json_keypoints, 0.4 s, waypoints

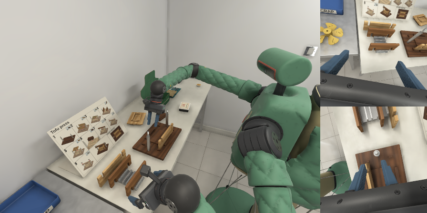R 596 269 204, -5 36 -93, 99 12 0, 34. L 376 612 232, 73 -16 -67, -15 -99 8, 110. Base. Camera 139 871 753, 48 -72 -50, -83 -55 0
{"right": {"points": [601.3, 225.7, 316.2, 568.5, 265.7, 204.6, 622.6, 272.4, 204.4]}, "left": {"points": [288.7, 631.9, 311.8, 366.4, 548.4, 236.9, 385.9, 676.5, 227.0]}, "base": [0.0, 0.0, 0.000]}

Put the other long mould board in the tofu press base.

{"right": {"points": [648.6, 381.7, 298.8, 616.3, 423.0, 187.5, 670.3, 430.0, 187.8]}, "left": {"points": [288.7, 631.8, 311.7, 366.5, 548.2, 236.9, 386.1, 676.4, 227.1]}}
